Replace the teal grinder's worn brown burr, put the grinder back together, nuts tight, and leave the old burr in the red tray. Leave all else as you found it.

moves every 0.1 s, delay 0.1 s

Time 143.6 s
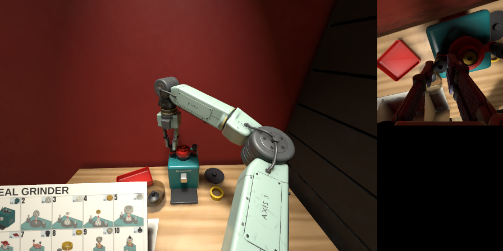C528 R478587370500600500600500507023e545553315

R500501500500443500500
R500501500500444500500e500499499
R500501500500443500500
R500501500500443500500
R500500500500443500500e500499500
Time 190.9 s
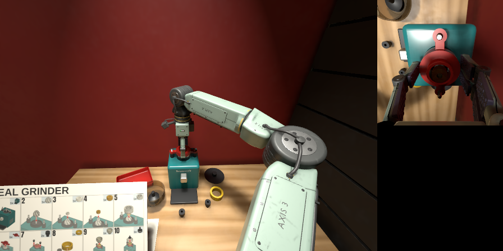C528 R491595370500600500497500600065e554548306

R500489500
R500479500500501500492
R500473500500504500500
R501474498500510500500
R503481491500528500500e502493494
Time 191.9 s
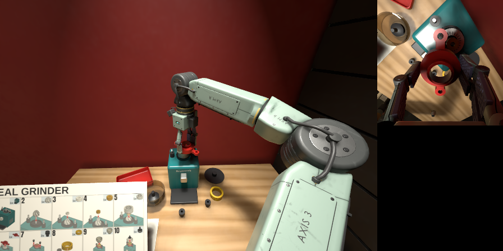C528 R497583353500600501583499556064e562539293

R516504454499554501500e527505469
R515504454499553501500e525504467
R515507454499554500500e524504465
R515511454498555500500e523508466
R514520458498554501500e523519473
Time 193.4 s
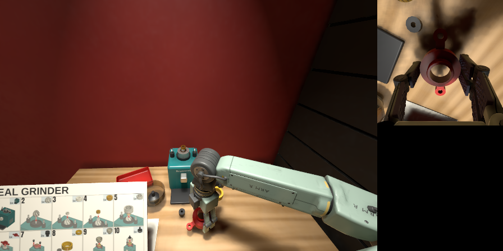C528 R509633316500600500553500415064e586564269

R500518500
R501510500
R500503500
hold
R500501500
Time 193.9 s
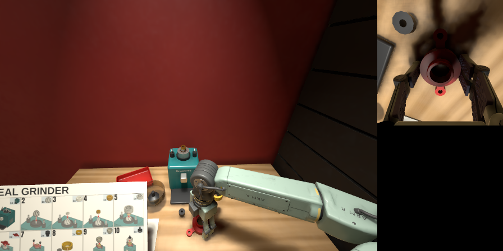C528 R509638316500600500553500415064e587566270

R500501500500500500513
hold
R501500500
R501498500
R500497500
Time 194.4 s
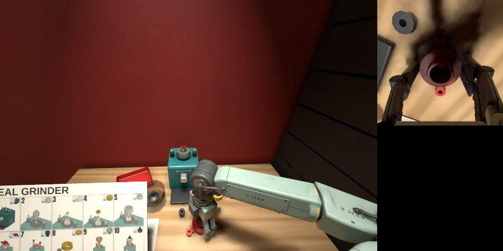C528 R509637316500600500553500415078e587566270

R500492500
R500483500
R500469500500501500500
R500456500500502500488e498482493
R499447503500503500500e496480496
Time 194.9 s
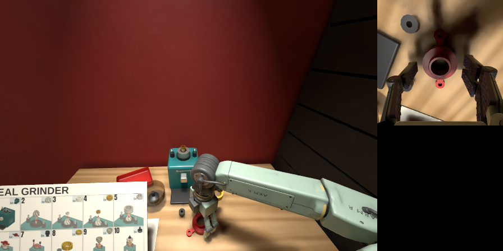C528 R510627316500600501552500415078e586560268

R497443507499504500500
R494445516499504500500
R490450527500505500500
R487458539500505500500
R484468548499505500500e474486539
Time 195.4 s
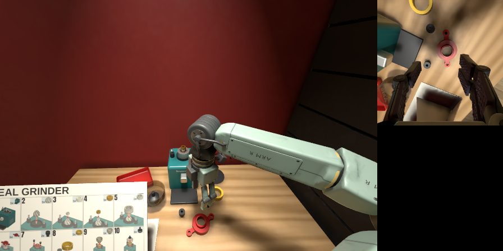C528 R506599325500600501545500411066e578546274

R482475554500505500500e473502549
R481480556500505500500e471503547
R481481556501505500500e466495541
R481481555501505500500e463491536
R483484549501505500500e465494531
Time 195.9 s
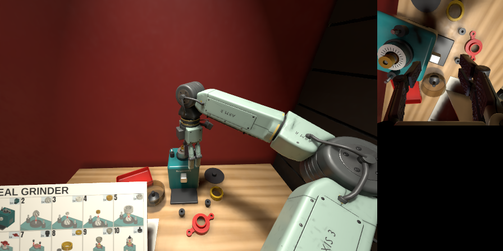C528 R496584356500600499536499407066e561544298

R486487542501506500500
R490496529502505499500
R494506517502504499500
R498510508
R500506503
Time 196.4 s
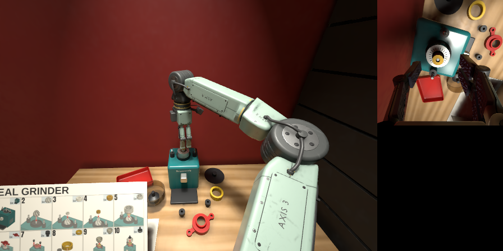C528 R491583370500600500529500404066e551544306

hold
hold
R500508500
R501517500
R501522500
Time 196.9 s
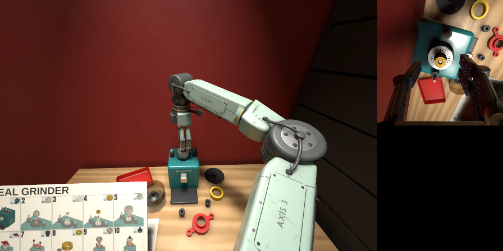C528 R491586370500600500529500404066e552545306

R500522500
R500521500
R501517500500501500481
R500510500
R500504500
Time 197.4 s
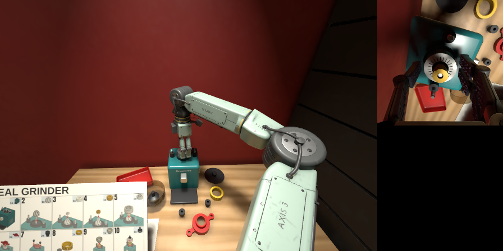C528 R492597370500600500528500404063e554549306

hold
hold
hold
R500500500500500500491
hold
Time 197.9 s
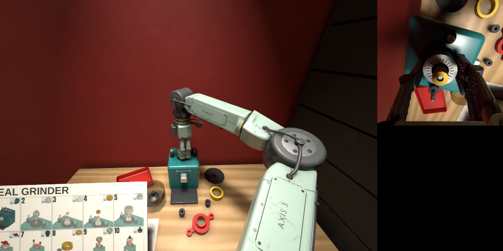C528 R492597370500600500528500404053e554549307

hold
R500489500
R500478500
R500466500
R501460499
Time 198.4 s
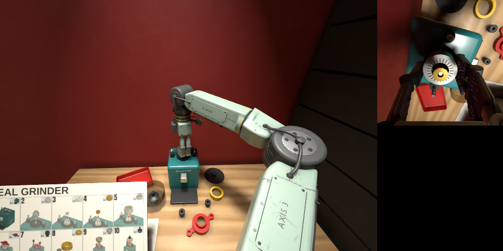C528 R492589370500600500528500404053e553545306

R505470494500503500500
R511484489500506500500
R521502480500508500500e523502482
R529515471500508500500e534507474
R535524465499509501500
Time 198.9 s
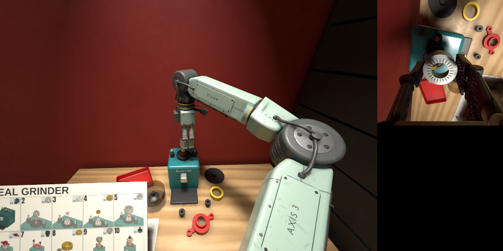C528 R500584362500600501518501402053e561543297

R537527463499509501500
R538528463499509500500
R539529462499509500500
R537528462499509500500
R537529463499509500500e527517454
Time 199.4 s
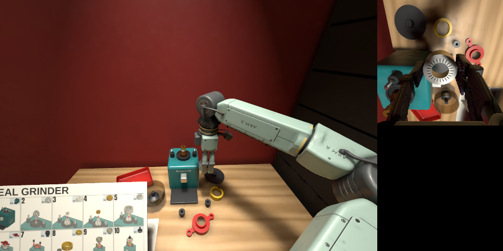C528 R519598343500600501502501400053e580549273

R534534466499509500500e523520457
R530540470499509500500e519521460
R523547477499509500500e514521469
R516551483499509500500e510522480
R509547491500508499500e507521491
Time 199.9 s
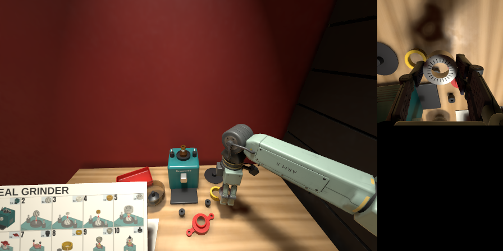C528 R535623327499600500483500401053e590561255

R504539496500506499500e504517499
R501527499500504500500e502511501
R500516500
R500507500
hold
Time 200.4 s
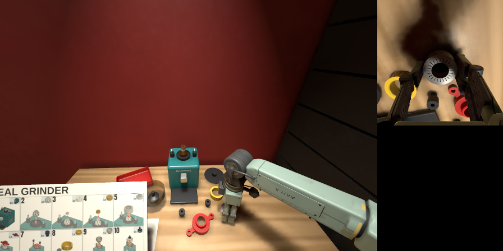C528 R536636326500600500477500403053e591567254

hold
R499500500500500500512
hold
R500498500
R500496500
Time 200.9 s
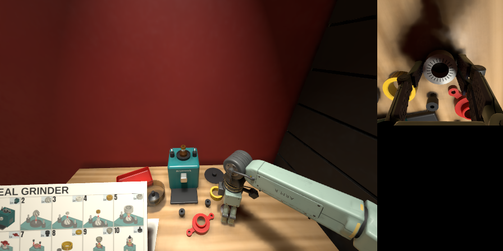C528 R536636326500600500477500403065e591566255

R500489500
R500480500500500500490
R499467502
R495456505500501500480
R488452512500502500500
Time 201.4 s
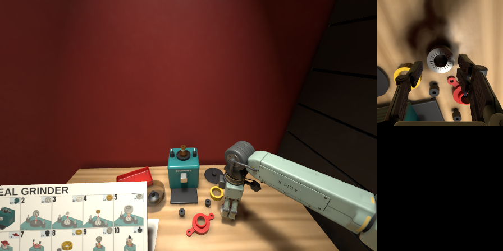C528 R535622327500600500476500403053e589559254

R480455520500502500481
R472460528e483479539
R467469533499501500500e480483545
R463472537500501500500e475483547
R463474536500501500500e472484544
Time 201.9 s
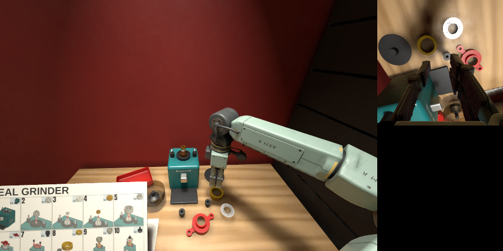C528 R518600344500600500474500404034e579548274

R464474535500502500500e470485541
R464473537
R463474537501501500500
R465475535501501500500
R468477532501501500500
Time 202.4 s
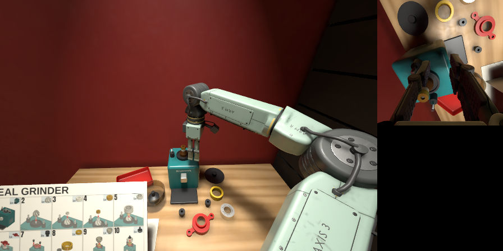C528 R500587362500600499471499404034e560540296

R473482527501502500500
R482492518
R491501509501501500500
R497503504
hold
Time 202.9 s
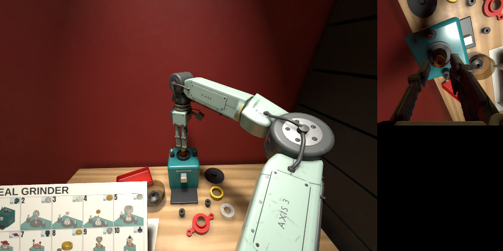C528 R492583370500600500469500405034e550539304

hold
R500500500
R500501500
R500506500
R500512500
R500514500
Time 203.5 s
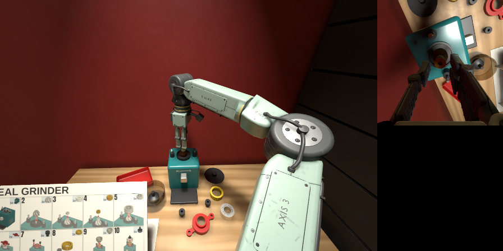C528 R492587370500600500469500405034e551540304

R500512500500500500481
R500507500
R500503500
R500501500
hold
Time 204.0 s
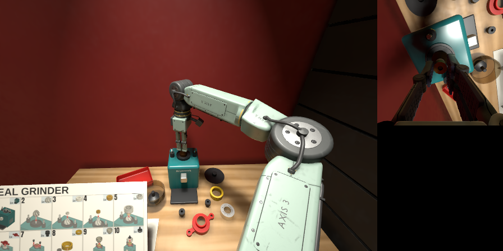C528 R492589370500600500469500405022e552541304

hold
R500501500500500500492
hold
hold
R500501500500486500504
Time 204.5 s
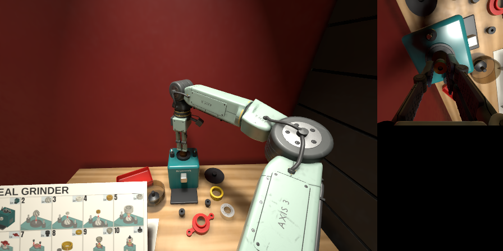C528 R492589370500600500470500405021e552541304

R500501500500471500500e504512505
R500500500500457500500
R500500500500448500500
R500500500500444500500
R500500500500443500500
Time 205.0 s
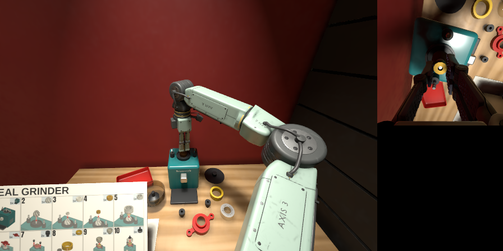C528 R492590370500600500557500418021e553548307

R500500500500444500500
R500500500500443500500
R500500500500444500500
R500500500500443500500e499505503
R500500500500443500500e500501500
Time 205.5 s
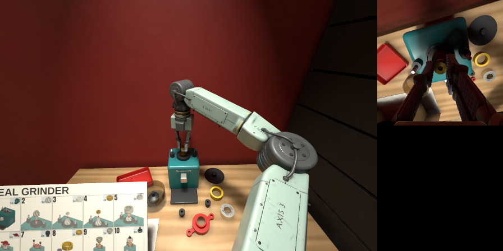C528 R491590370500600500600500499021e554554309

R500500500500443500500
R500500500500444500500e500503501
R500500500500443500500e500498499
R500500500500444500500
R500500500501443500500e501500500
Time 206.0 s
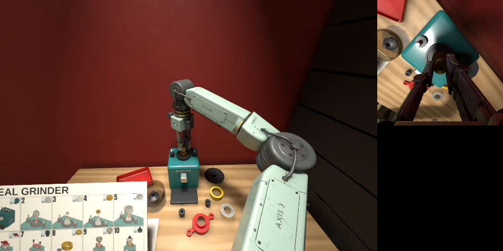C528 R492589370500600500549500587021e554555310

R500500500501444500500e501496498
R500500500500444500500
R500500500500444500500e500499499
R500500500500443500500e500498499
R500500500500444500500
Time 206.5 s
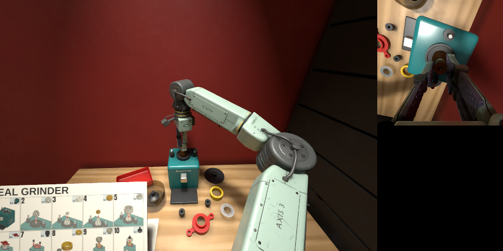C528 R492589370500600500439500580021e554554309

R500500500501443500500e500497499
R500500500501444500500
R500500500500444500500
R500500500500453500500e499499501
R499500500500467500510e500490496
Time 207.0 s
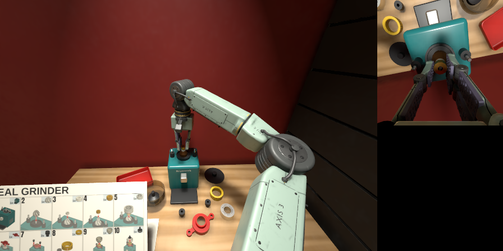C528 R492589370500600500400500503021e554555310

R500501500500494500503
R500500500500522500508
R500500500500543500500
R500499500500554500500
R500500500500559500500
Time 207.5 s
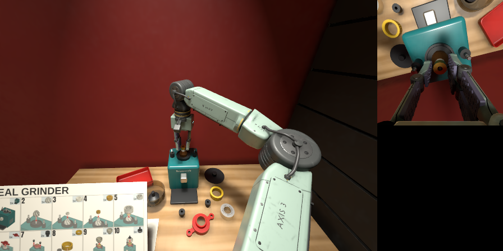C528 R492590370500600500410500544031e553549308

R500500500500559500500
R500500500500559500500e499492496
R500500500500559500500
R500500500500560501500e500498499
R500499500500559500500e501502500
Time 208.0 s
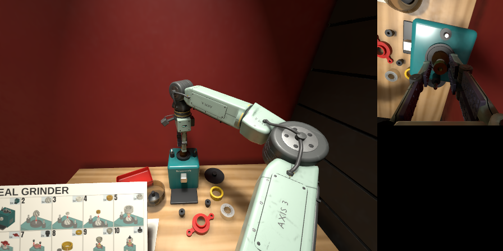C528 R492589370500600500511500599031e553545305

R500500500500558500500e501503501
R500500500500559500500e501502500
R500500500500558500500
R500500500500560500500e500501500
R500500500500559500500
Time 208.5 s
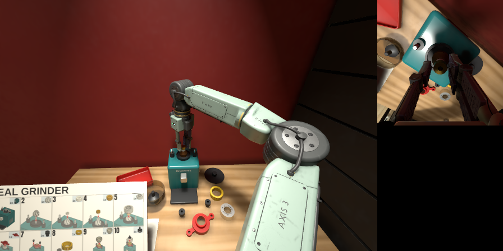C528 R491589370500600500594500534031e553545306

R500501500500558500500e501502501
R500499500500559500500e501500500
R500500500500560500500e501504501
R501500500500559500500
R500500500500558500500e500500500
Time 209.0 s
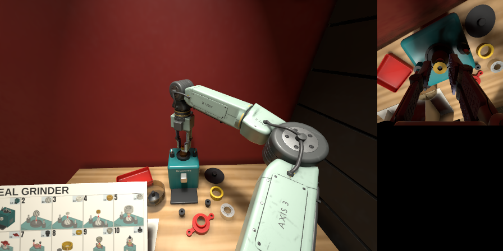C528 R492589370500600500573500432031e553544305

R500500500500559500500e500501501
R499501501500558500495e500500500
R500500500500550500500
R500499500500538500500e499494497
R500500500500521500500
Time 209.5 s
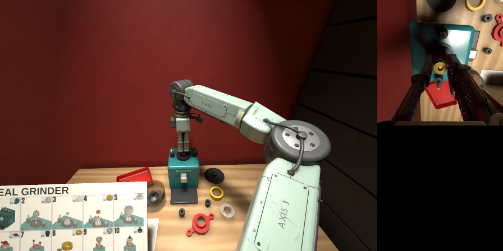C528 R492589370500600500494500400026e552543305

R500500500500508500500
R500500500
hold
hold
hold
R500500500500485500490
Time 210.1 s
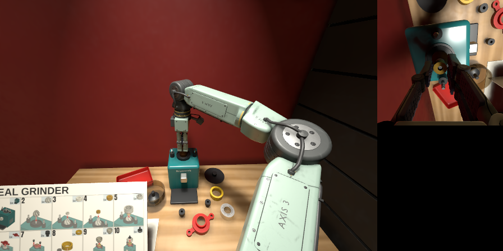C528 R492589370500600500493500400026e552543305

R500500500500469500500
R500500500500455500500
R500500500500445500500
R500500500500441500500
R500500500500442500492
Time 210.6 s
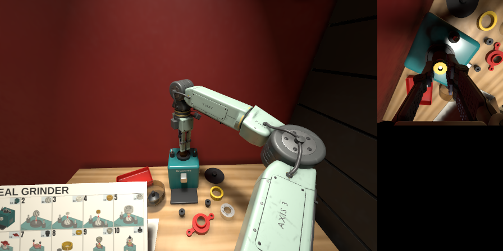C528 R492589370500600500576500435021e553549307

R500500500500440500500
R500500500500441500504e500515507
R500500500500440500500e501511504
R500500500500441500500e500500500
R500500500500441500500
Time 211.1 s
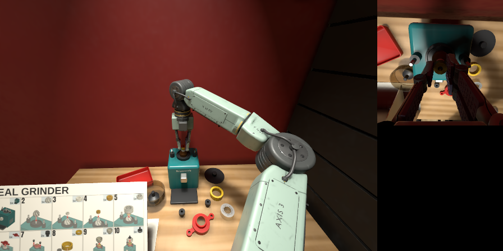C528 R491589370500600500595500530021e553554310

R500500500500442500500e500500500
R500500500500441500500e501498498
R500500500500440500500
R500500500500441500500e501500499
R500500500500440500500e501498498
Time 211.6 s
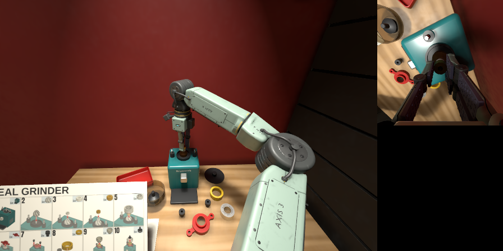C528 R491589370500600500517500599021e553554310

R500500500500441500500
R500500500500441500500e501498498
R500500500500442500500
R500500500500442500500e500502501
R500500500500440500500e500497499
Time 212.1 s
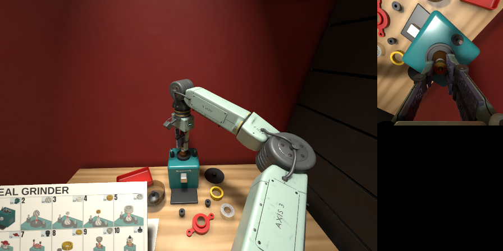C528 R492589370500600500413500550021e553555310

R500500500500443500500
R500500500500451500500
R500500500500464500510e500501500
R500500500500493500503
R500500500500522500509
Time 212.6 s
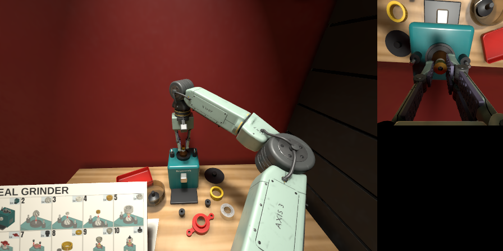C528 R492589370500600500400500499024e553554310

R500500500500543500500
R500500500500554500500e500485493
R500500500500559500500
R500500500500559501500
R500500500500560501500
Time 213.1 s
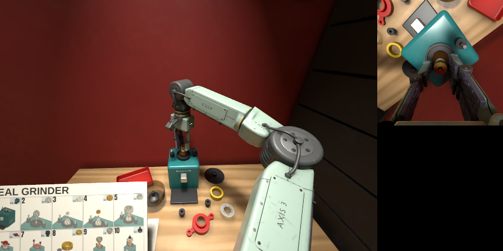C528 R492589370500600500447500585030e553547307

R500500500500560500500e499494497
R499499500500559500500
R500500500500559500500e500500500
R501500500500560500500e501502501
R500501500500559500500e500499500
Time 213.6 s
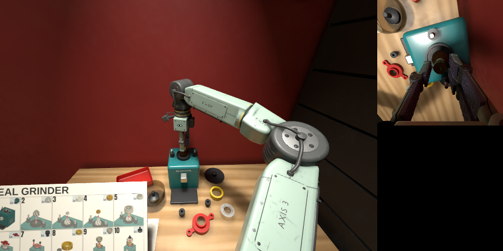C528 R492589370500600500542500591030e553545306

R500500500500560500500e500500500
R500499500500559500500e500500500
R500500500500558500500e501502500
R500500500500560500500
R500500500500559500500e500501500
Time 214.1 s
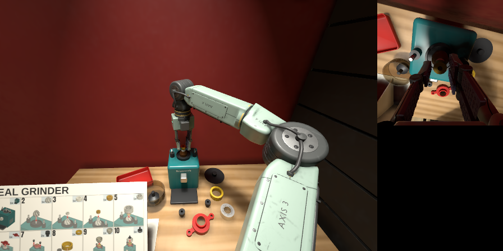C528 R492589370500600500600500502030e552544305

R500499500500558500500
R500501500500560500500e501502501
R500500500500559500500e501501501
R499500500500559500500e501505502
R500500500500557500495e500501500
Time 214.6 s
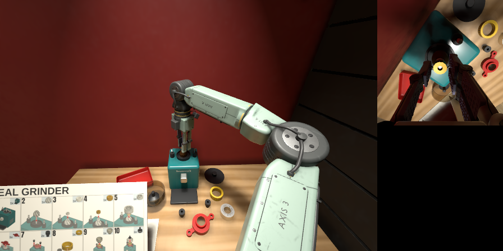C528 R491589370500600500536500407030e553545306

R500500500500550500500
R501500500500535500485
R500500500500507500500
R500500500500477500500
R500500500500457500500
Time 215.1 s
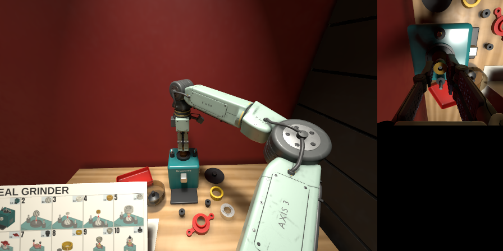C528 R492589370500600500513500401021e552544305

R500500500500445500493
R500500500500442500500
R500500500500442500500e502517507
R500500500500440500500
R500500500500441500500
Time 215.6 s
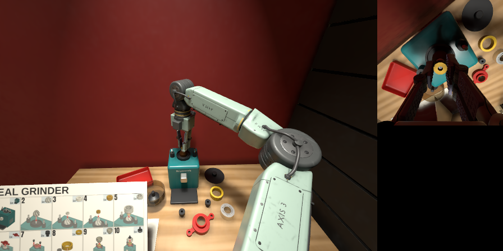C528 R492589370500600500597500475021e553552309

R500500500500441500500e500507503
R500500500500442500500e500500500
R500500500500441500500
R500500500500441500500e500500500
R500500500500441500500e500497499
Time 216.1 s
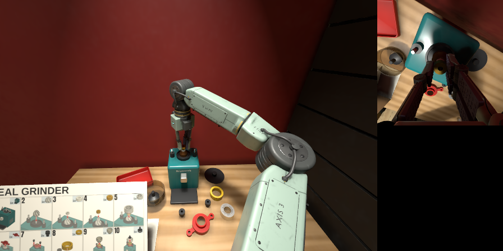C528 R491589370500600500567500575021e553554310

R500500500501441500500
R500500500500440500500e500500500
R500500500500441500500e500498499
R500500500501442500500
R500500500500440500500e500499499
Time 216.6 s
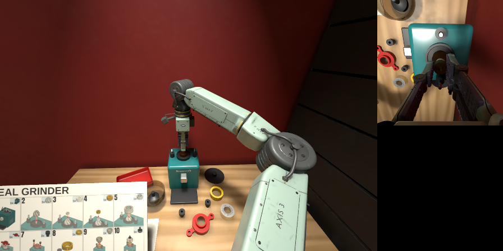C528 R492589370500600500473500596021e554555310

R500500500500441500500
R500500500501441500500e500504502
R500500500500441500500e500497499
R500500500500444500500
R500500500500450500500
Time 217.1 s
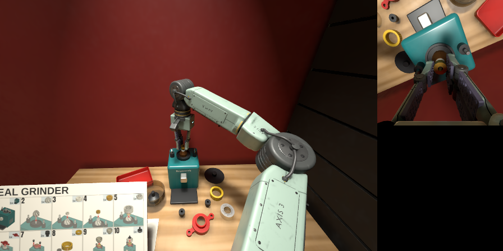C528 R492589370500600500402500520021e554555310

R500500500500462500500
R499500500500479500500
R499500500500493500500
hold
hold
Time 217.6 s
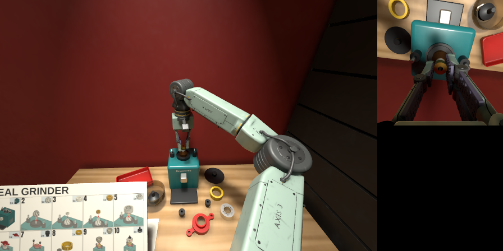C528 R492589370500600500401500484021e553557311

hold
R500500500500515500510
R500500500500531500500
R500500500500544500500e501488494
R500500500500553500500
R500500500500558500500
